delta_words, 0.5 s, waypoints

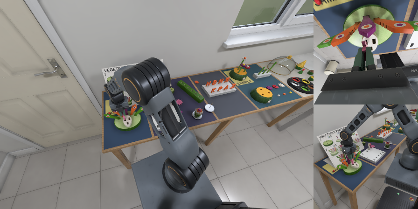R -208 603 418, 2 100 -7, 97 0 25, 7. Base. Head -24 52. Camera 1496, 0 78 62, 100 0 0

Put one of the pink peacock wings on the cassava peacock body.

R down 10 close 2 B500500500 E501500
